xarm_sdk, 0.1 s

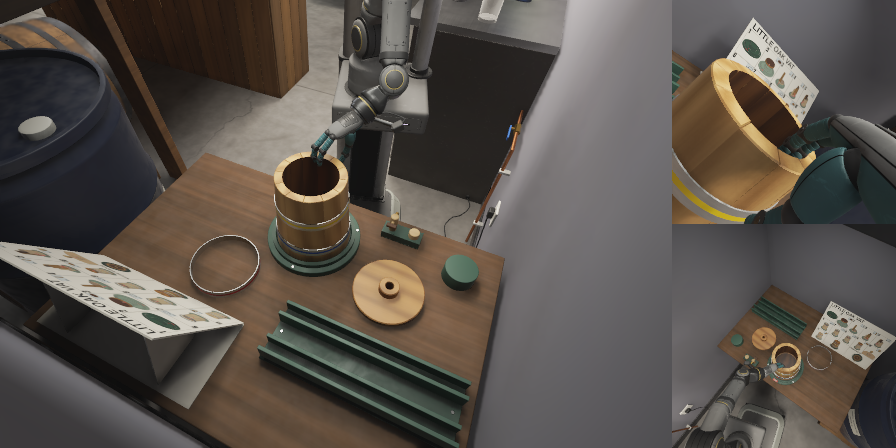R 473 -62 993, 21 -27 -94, 58 -74 34, 56, tips 13 6 105, 20 73 106, 6 75 105. Base. Camera 1113 24 1557, -62 -7 -78, -13 99 2
arm.set_servo_cartesian([472.6, -62.0, 992.6, 160.0, 0.2, 38.1])
arm.set_gripper_position(589)
arm.move_thumb(12.6, 5.7, 104.8)
arm.move_index(19.6, 72.9, 105.5)
arm.move_middle(6.1, 75.4, 105.4)
base.move(0.0, 0.0, 0.0)

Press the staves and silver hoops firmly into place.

arm.set_servo_cartesian([469.0, -62.6, 992.2, 159.9, 0.1, 37.7])
arm.set_gripper_position(556)
arm.move_thumb(12.6, 5.5, 104.8)
arm.move_index(19.6, 72.6, 105.5)
arm.move_middle(4.1, 68.6, 104.5)
base.move(-0.1, -0.1, 0.0)
